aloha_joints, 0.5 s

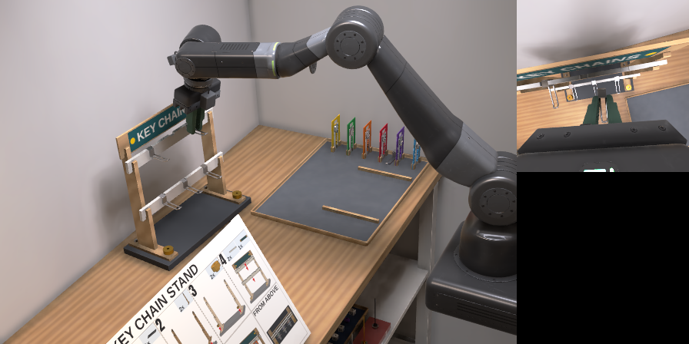R joints -13 50 43 -6 74 23, 769 75 292, 25 -4 -97, -17 -99 0, 13. Torso joints 489. Base. Camera -242 1352 1107, 47 -72 -51, -86 -51 -8
[-0.227, 0.865, 0.745, -0.099, 1.291, 0.410, 0.12, 0.489, 0.000, 0.000, 0.000]

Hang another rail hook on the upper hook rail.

[-0.246, 0.972, 0.532, -0.083, 1.383, 0.331, 0.00, 0.489, 0.000, 0.000, 0.000]
